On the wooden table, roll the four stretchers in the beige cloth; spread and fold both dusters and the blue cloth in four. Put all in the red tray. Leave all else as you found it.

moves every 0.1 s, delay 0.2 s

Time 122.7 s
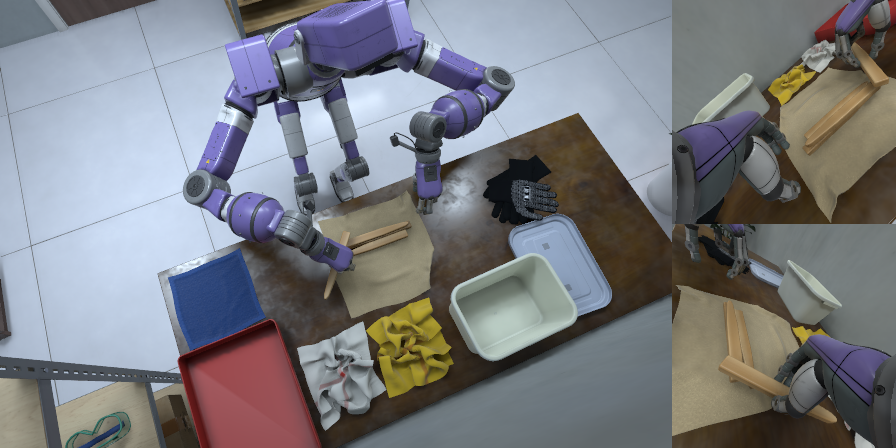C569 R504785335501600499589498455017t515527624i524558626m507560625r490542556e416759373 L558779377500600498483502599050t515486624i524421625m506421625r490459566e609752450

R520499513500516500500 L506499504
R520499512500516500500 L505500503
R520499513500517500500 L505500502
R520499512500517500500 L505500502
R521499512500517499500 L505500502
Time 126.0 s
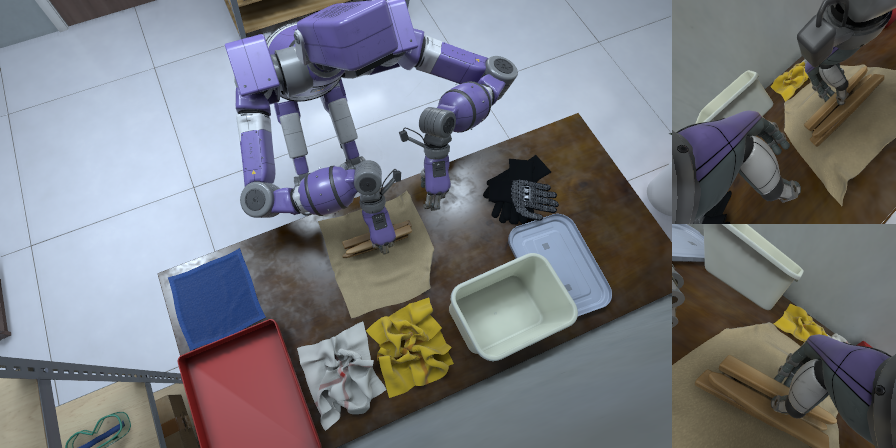C569 R531789350500600498533498406018t515526624i524559626m506561625r489543556e451764369 L563779380500600498484502599050t515486624i524421625m506421625r490459566e611751457

Rt500498500i500502500m500503500
Rt500494500i500507500m500507500r500499501
Rt500494500i500509499r500499505
Rt500494500i500507499r501497506
Rr501498507
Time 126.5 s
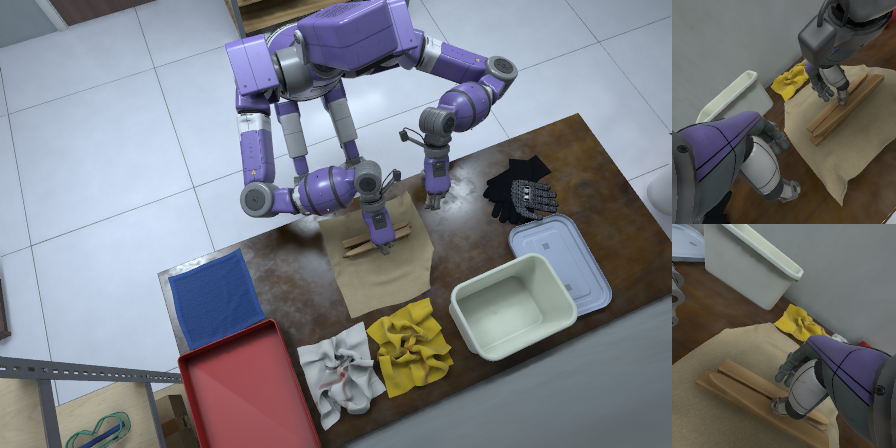C569 R531789350500600498533498406028t515523624i524565626m506567625r489542557e451764369 L563779380501600498484502599050t515486624i524421625m506421625r490459566e611751457

Rt500498500
Rr500500503
Rt500500501i500499500r500500502
Rt500501500
hold
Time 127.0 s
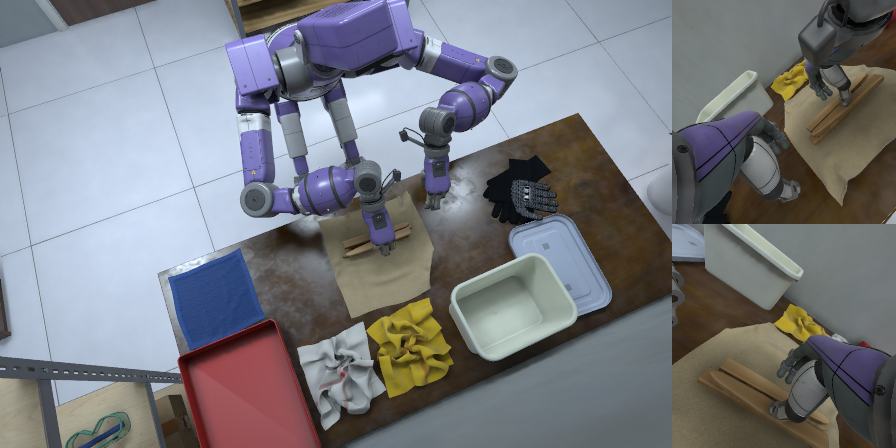C569 R531789350500600498533498406036t515519624i524570625m506569625r490540565e451764369 L563779380501600498484502599050t515486624i524421625m506421625r490459566e611751457

Rt500501500
Rt500499500i500502500m500502500
R500496500
R499491500t500497500i500503500m500503500
R498487500t500497500i500503500m500504500
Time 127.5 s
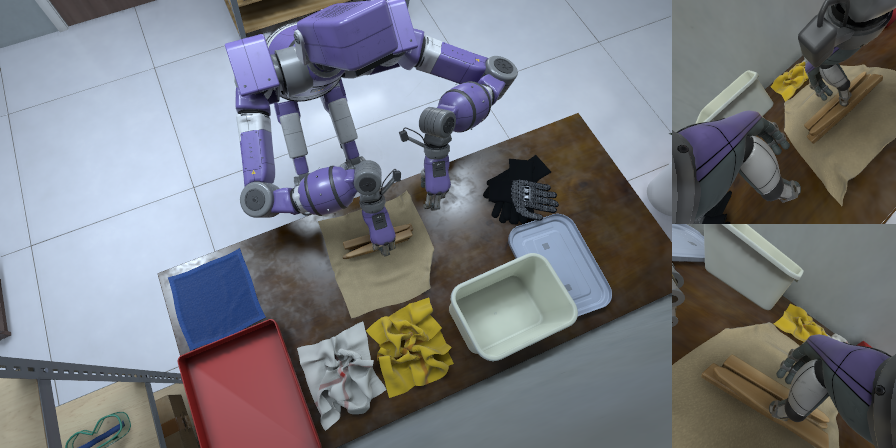C569 R531789350500600498533498406035t515520624i524570625m506570625r490540566e451764369 L563779380501600498484502599050t515486624i524421625m506421625r490459566e611751457

R495486500t500499500
R492488501500499500500i500503500m500503500 L499500500
R489493503500497500500 L498500500
R483497505500495500500t500499500i500503500m500502500e480498499 L495501499
R477498506500494500500e473499500 L492502498
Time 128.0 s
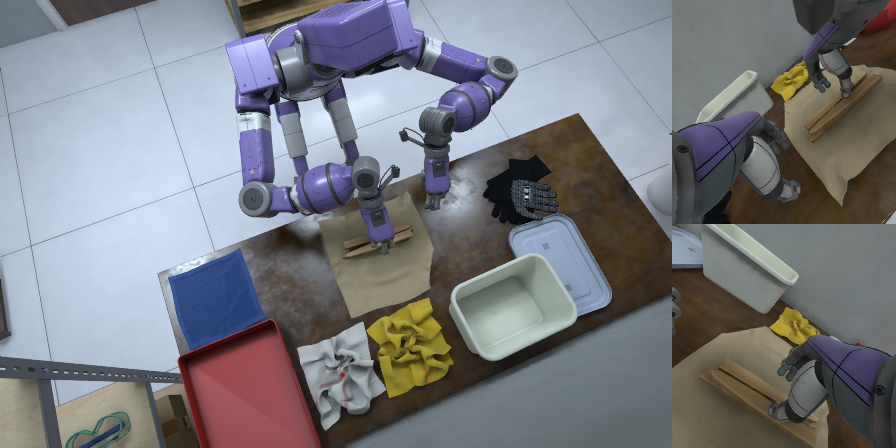C569 R529783350500600498534498406042t515518624i524574625m506575625r490540566e449762368 L563779380500600498484502599050t515486624i524421625m506421625r490459566e611751456

R471498507500494500500t500498500i500502500m500502500e467499501 L488502497
R465499509500494500500t500499500 L485503497
R461499510500495500500t500498500i500502500m500502500 L483503496
R457500512500495500500t500499500 L481504495499500500500
R461500510500496500500t500498500i500502500m500502500 L483503496
